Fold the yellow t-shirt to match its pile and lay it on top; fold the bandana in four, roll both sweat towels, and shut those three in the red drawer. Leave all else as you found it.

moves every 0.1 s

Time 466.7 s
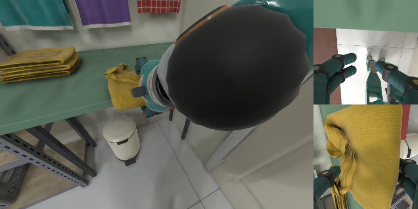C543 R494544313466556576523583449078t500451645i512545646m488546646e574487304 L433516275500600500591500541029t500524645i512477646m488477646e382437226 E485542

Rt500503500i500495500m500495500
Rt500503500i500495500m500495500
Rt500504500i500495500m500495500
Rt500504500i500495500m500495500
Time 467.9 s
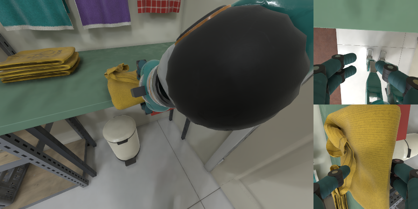C543 R494544313466556576523583449044t500467645i512527646m488528647e574487304 L433516275500600500591500541029t500524645i512477646m488477646e382437226 E485542

Rt500505500i500495500m500495500
Rt500505500i500495500m500495500
Rt500505500i500495500m500495500
Rt500505500i500495500m500495500
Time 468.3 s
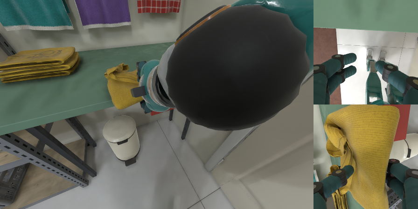C543 R494544313466556576523583449032t500473645i512522646m488523647e574487304 L433516275500600500591500541029t500524645i512477646m488477646e382437226 E485542

Rt500505500i500495500m500495500
Rt500505500i500495500m500495500
Rt500505500i500495500m500495500
Rt500505500i500495500m500495500
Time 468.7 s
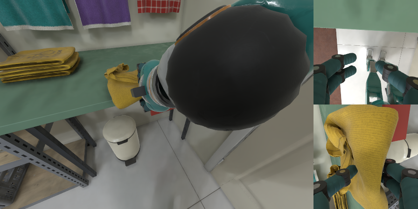C543 R494544313466556576523583449021t500479645i512516647m488517647e574487304 L433516275500600500591500541029t500524645i512477646m488477646e382437226 E485542

Rt500505500i500495500m500495500
Rt500505500i500495500m500495500
Rt500505500i500495500m500495500
Rt500505500i500495500m500495500
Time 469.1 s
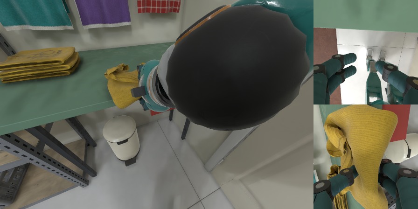C543 R494544313466556576523583449010t500485646i512511647m488512647e574487304 L433516275500600500591500541029t500524645i512477646m488477646e382437226 E485542

Rt500505500i500495500m500494500
Rt500506500i500494500m500494500
Rt500506499i500494499m500494499
Rt500503499i500493499m500493499
Ri500492499m500492499
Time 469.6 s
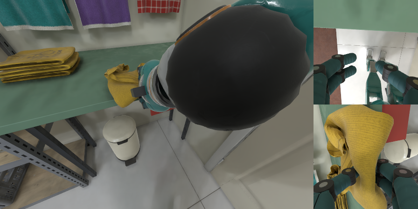C543 R494544313466556576523583449005t500486647i512508648m488507648e574487304 L433516275500600500591500541029t500524645i512477646m488477646e382437226 E485542

Ri500492499m500492499
Rt500513495i500491496m500491496
Rt500523490i500485492m500486492
Rt500529486i500481489m500481489
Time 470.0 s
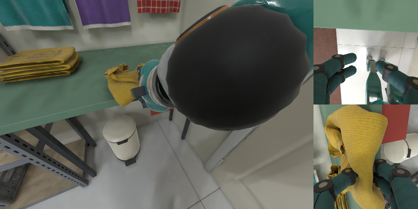C543 R494544313466556576523583449002t500486647i512505648m488505648e574487304 L433516275500600500591500541029t500524645i512477646m488477646e382437226 E485542

hold
hold
R500500500
hold
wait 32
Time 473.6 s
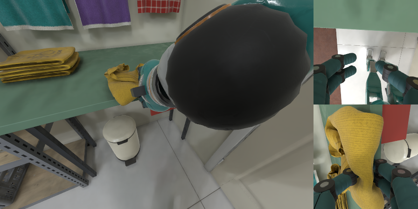C543 R494543313466556576523583449000t500488647i512505647m488505648e574487304 L433516275500600500591500541029t500524645i512477646m488477646e382437226 E485542

R499491501499500499500
R499482503497500498500
R498479504496500498500
R498480505495500498500
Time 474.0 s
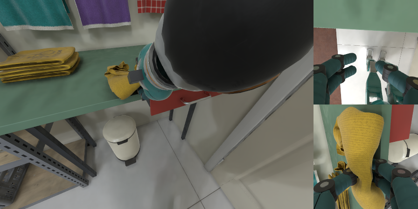C543 R493537314467559574524581446000t500488647i512505647m488505648e575481305 L433516275500600500591500541029t500524645i512477646m488477646e382437226 E485542

R497480507494500497500
R497479508493500497500
R496480508493500497500
R496480509493500497500
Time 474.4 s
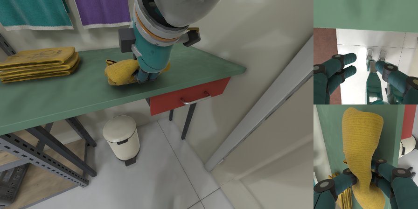C543 R492529317470567567527574438000t500488647i512505647m488505648e576472306 L433516275500600500591500541029t500524645i512477646m488477646e382437226 E485542

R495480509493500497500
R495480510494500497500
R495481510494500496500
R495481509493500496500
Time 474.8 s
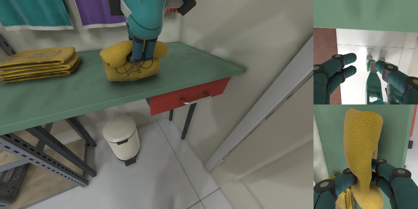C543 R490520321474575560531566431000t500488647i512505647m488505648e575463307 L433516275500600500591500541029t500524645i512477646m488477646e382437226 E485542

R495480509491500497500
R495480510491501497500
R494481510491501496500
R493481510491501496500
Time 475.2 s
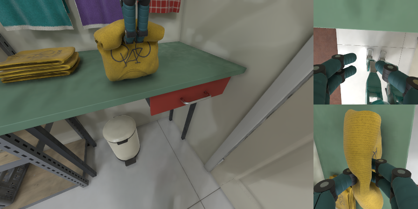C543 R487512325478584550533554423000t500488646i512506647m488506648e573456307 L433516275500600500591500541029t500524645i512477646m488477646e382437226 E485542

R493481510491501496500
R494482510490501496500
R494482510490501496500
R494483509490501497500
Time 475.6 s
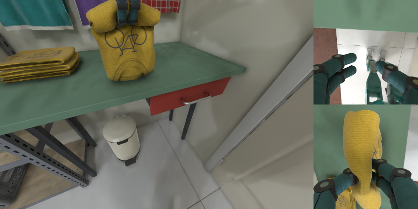C543 R484504329484592537535540415000t500488646i512506648m488506648e568451307 L433516275500600500591500541029t500524645i512477646m488477646e382437226 E485542

R494483508490502498500
R494484507491503499500
R494485506491504500500
R495487506490504500500
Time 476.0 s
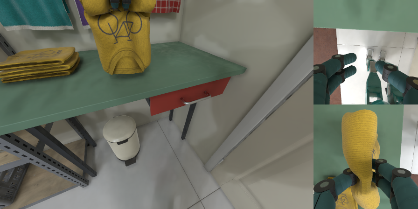C543 R482497331487596523532527409000t500488646i512506648m488506648e563449306 L433516275500600500591500541029t500524645i512477646m488477646e382437226 E485542

R495488506490504500500
R495488505490504500500
R495489504490504499500
R495491503491504500500
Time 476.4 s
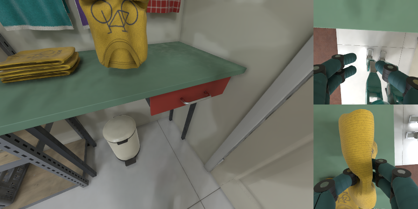C543 R480492333488599509526511404000t500488646i512506648m488506648e556448305 L433516275500600500591500541029t500524645i512477646m488477646e382437226 E485542

R497495502495503500500
hold
hold
hold
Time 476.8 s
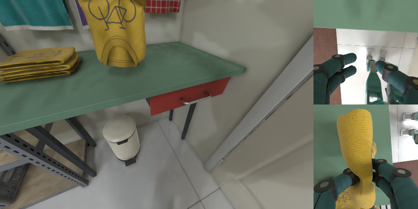C543 R479491333488599504524507403000t500488646i512506648m488506648e554447305 L433516275500600500591500541029t500524645i512477646m488477646e382437226 E485542

hold
R500500501
hold
hold
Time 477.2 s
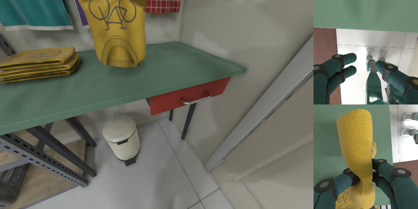C543 R479491334488599505524507403000t500488646i512506648m488506648e554447305 L433516275500600500591500541029t500524645i512477646m488477646e382437226 E485542

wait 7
R500500500499501500500
R501499500499506500500
R502498501498512500500e501495499
R503497501498515500500
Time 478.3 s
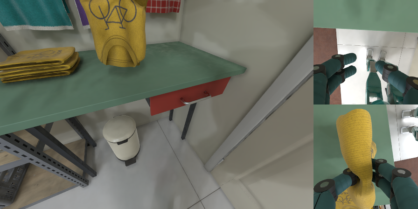C543 R479490334489599504515506401000t500488646i512506648m488506648e554446305 L433516275500600500591500541029t500524645i512477646m488477646e382437226 E485542

R503497500497515500500
R502497500497515500500
R502497501498515500500
R503497500498515500500
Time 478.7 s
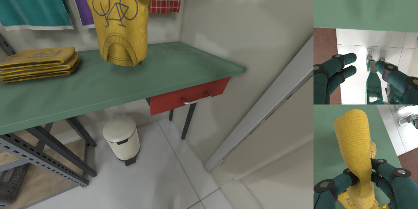C543 R480489334490599502492502400000t500488646i512506648m488506648e554446305 L433516275500600500591500541029t500524645i512477646m488477646e382437226 E485542

R503497500497515500500
R502497500497515500500
R502497500498515500500
R503497500498514500500
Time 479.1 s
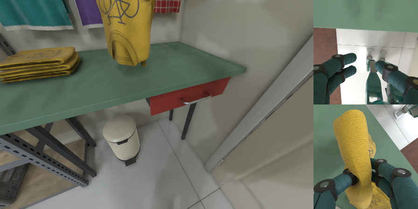C543 R482488334490600501469498405000t500488646i512506648m488506648e554445305 L433516275500600500591500541029t500524645i512477646m488477646e382437226 E485542

R503497501497514500500
R503497501497515500500
R502497500498515500500e502495499
R502497500498515500500
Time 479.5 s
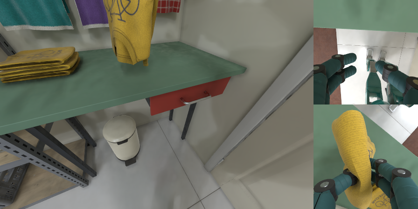C543 R483487334490600499449494414000t500488646i512506648m488506648e555444304 L433516275500600500591500541029t500524645i512477646m488477646e382437226 E485542

R503497500498515500500
R503497501498515500500
R503497500497515500500
R503497500497515500500
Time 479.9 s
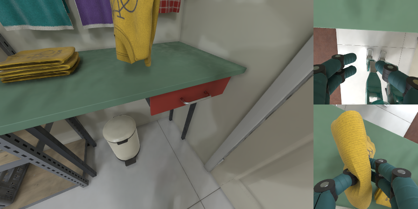C543 R484485334490599498431491428000t500488646i512506648m488506648e556443304 L433516275500600500591500541029t500524645i512477646m488477646e382437226 E485542

R502497501498515500500
R502497501498515500500
R503497500497515500500
R503497500497515500500
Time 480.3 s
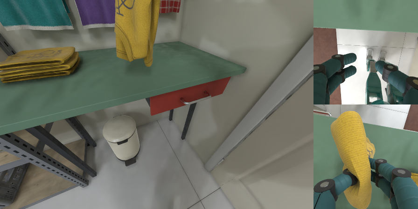C543 R485484334489599496416489446000t500488646i512506648m488506648e556443304 L433516275500600500591500541029t500524645i512477646m488477646e382437226 E485542

R503498500498515500500e503496499
R502497500498514500500
R502497500498514500500
R502498501497515500500
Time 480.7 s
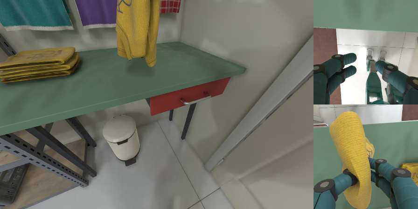C543 R486483335488599495407487466000t500488646i512506648m488506648e557442304 L433516275500600500591500541029t500524645i512477646m488477646e382437226 E485542

R503498501498514500500
R502498500499509500500
hold
hold
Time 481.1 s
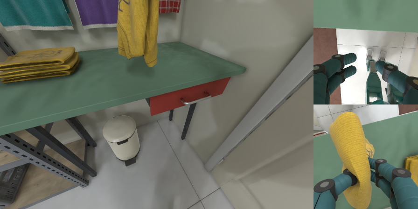C543 R487483335488599494403487480000t500489646i512506648m488506648e558441304 L433516275500600500591500541029t500524645i512477646m488477646e382437226 E485542

hold
hold
hold
hold
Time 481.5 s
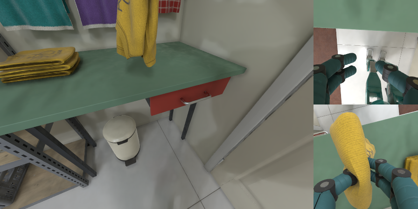C543 R487483335488599494403487480000t500489646i512506648m488506648e558441304 L433516275500600500591500541029t500524645i512477646m488477646e382437226 E485542

E503496
E515477
E533449
E546428
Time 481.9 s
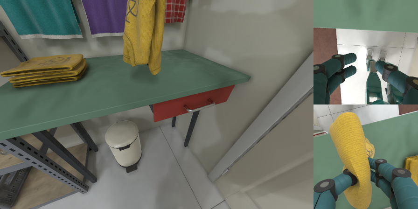C538 R493484335487599495402487485000t500489646i512506648m488506648e562443300 L436518278500600500593500536029t500524645i512477646m488477646e382438232 E488537

E547427
E534448
hold
hold
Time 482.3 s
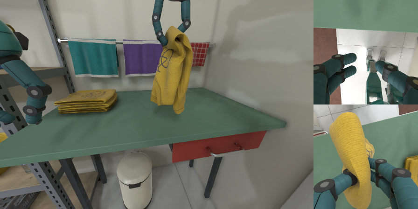C523 R510490334487599497401487501000t500489646i512506648m488506648e573449289 L445523288500600500598500520029t500524645i512477646m488477646e384444250 E498523

hold
hold
hold
hold
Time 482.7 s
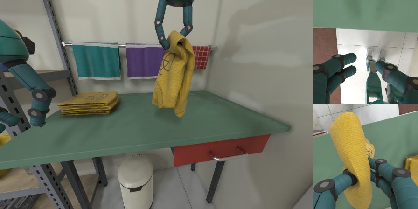C522 R511490334487599497401487502000t500488646i512506648m488506648e573449288 L445524288500600500598500519029t500524645i512477646m488477646e384444251 E498522

hold
hold
hold
hold
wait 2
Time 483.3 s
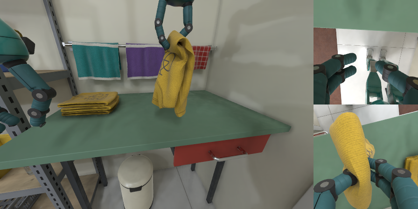C522 R511490334487599497401487502000t500488646i512506648m488506648e573449288 L445524288500600500598500519029t500524645i512477646m488477646e384444251 E498522

B504500506
B513499519
B524498535
B534498549
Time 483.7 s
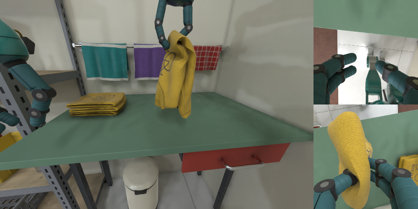C522 R511490334487599498401487502000t500488646i512506648m488506648e575449286 L445523288500600500598500519029t500524645i512477646m488477646e385444252 E498522

B541499559
B545499566
B545499567
B543499564
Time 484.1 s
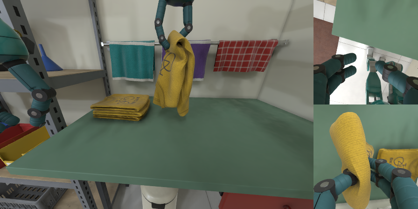C523 R511490334487599497401487502000t500489646i512506648m488506648e575449284 L445524288500600500598500519029t500524645i512477646m488477646e385444251 E498522

B538499556
B530498544
B519499529
B507500513
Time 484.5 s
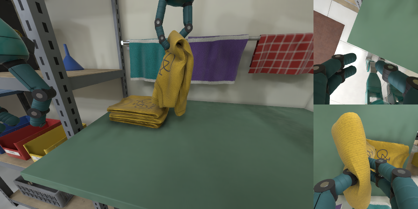C523 R511491334487599497401487502000t500489646i512506648m488506648e574449287 L445524288500600500598500519029t500524645i512477646m488477646e385444250 E498522

hold
hold
hold
hold
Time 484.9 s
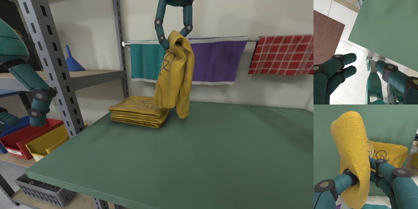C522 R511490334487599497401487502000t500489646i512506648m488506648e573449288 L445524288500600500598500519029t500524645i512477646m488477646e384444251 E498522

hold
hold
hold
hold
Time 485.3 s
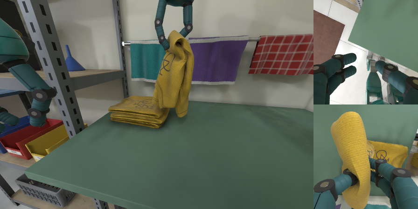C522 R511490334487599497401487502000t500489646i512506648m488506648e573449288 L445523288500600500598500519029t500524645i512477646m488477646e384444251 E498522

hold
hold
hold
hold
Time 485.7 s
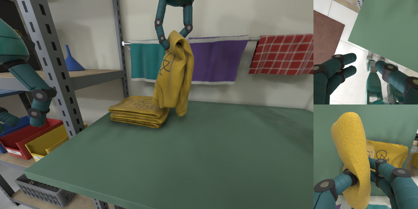C522 R511490334487599497401487502000t500489646i512506648m488506648e574449288 L445524288500600500598500519029t500524645i512477646m488477646e384444251 E498522

hold
hold
hold
hold
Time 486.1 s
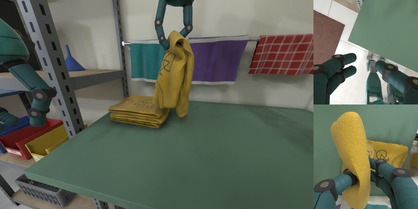C522 R511490334487599497401487502000t500489646i512506648m488506648e573449288 L445524288500600500598500519029t500524645i512477646m488477646e384444251 E498522

hold
hold
hold
hold
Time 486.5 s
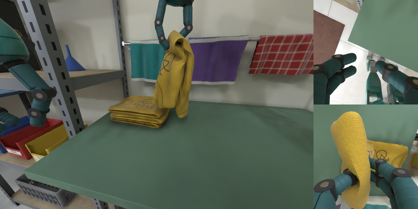C522 R511490334487599497401487502000t500489646i512506648m488506648e573449288 L445524288500600500598500519029t500524645i512477646m488477646e384444251 E498522

hold
hold
hold
hold
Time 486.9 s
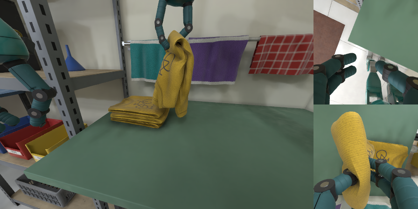C522 R511490334487599497401487502000t500489646i512506648m488506648e573449288 L445524288500600500598500519029t500524645i512477646m488477646e384444251 E498522

hold
hold
hold
hold
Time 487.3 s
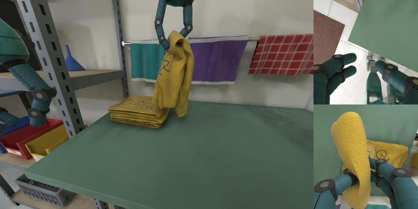C522 R511490334487599497401487502000t500489646i512506648m488506648e573449288 L445524288500600500598500519029t500524645i512477646m488477646e384444251 E498522

hold
hold
hold
hold
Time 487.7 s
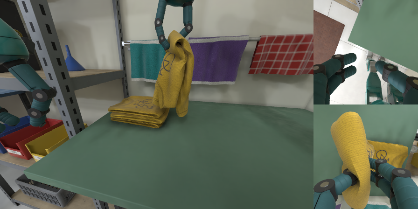C522 R511490334487599497401487502000t500489646i512506648m488506648e573449288 L445524288500600500598500519029t500524645i512477646m488477646e384444251 E498522

hold
hold
hold
hold
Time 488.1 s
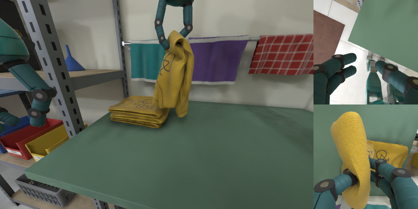C522 R511490334487599497401487502000t500489646i512506648m488506648e573449288 L445524288500600500598500519029t500524645i512477646m488477646e384444251 E498522

hold
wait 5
R492499507501502503500
R484499514502503506500
R481500517502504507500
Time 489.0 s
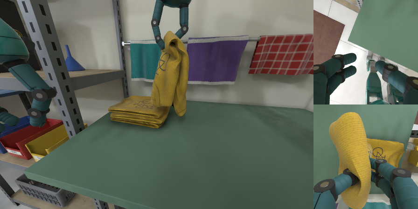C522 R507490337482598499402482504000t500489646i512506648m488506648e571450289 L445524288500600500598500519029t500524645i512477646m488477646e384444251 E498522

R481500517502504508500
R481499516503504508500
R481499516503504508500
R481500515503504508500
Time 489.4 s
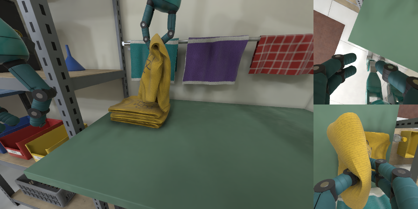C522 R499490344471596503405471509000t500489646i512506648m488506648e565452290 L445524288500600500598500519029t500524645i512477646m488477646e384444251 E498522

R481501515503505509500
R481500514503505509500
R481500512503505509500
R481500511503504509500
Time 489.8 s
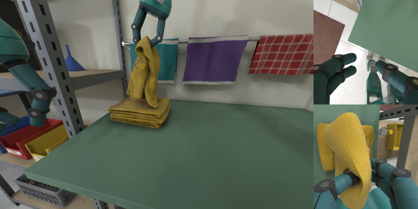C522 R490490350460591510410458515000t500489646i512506648m488506648e561455290 L445524288500600500598500519029t500524645i512477646m488477646e384444251 E498522

R480500510502504509500
R478501509502503509500
R478503510502502510500
R477504509501501510500
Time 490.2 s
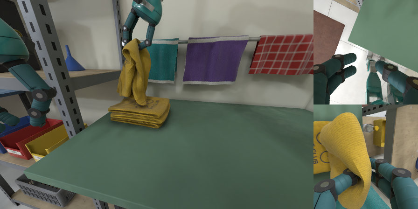C522 R480491355448584514418446518000t500489646i512506648m488506648e557458291 L445524288500600500598500519029t500524645i512477646m488477646e384444251 E498522

R477504507501501510500e491507500
R477505504501502510500
R480506502501502510500
R488504500
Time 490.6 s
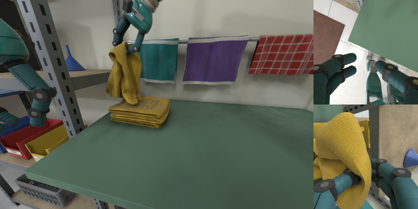C522 R470493357437576516427435519000t500489646i512506648m488506648e554462291 L445524288500600500598500519029t500524645i512477646m488477646e384444251 E498522

hold
R500499500500500501500
R501500500500500501500
hold
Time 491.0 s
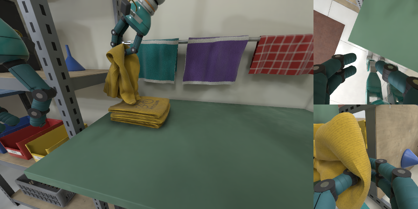C522 R470493357435574516428433519000t500489646i512506648m488506648e554463291 L445524288500600500598500519029t500524645i512477646m488477646e384444251 E498522

hold
hold
hold
R500500500
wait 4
R501499500
R506492498500500497500
R512485496499500493500
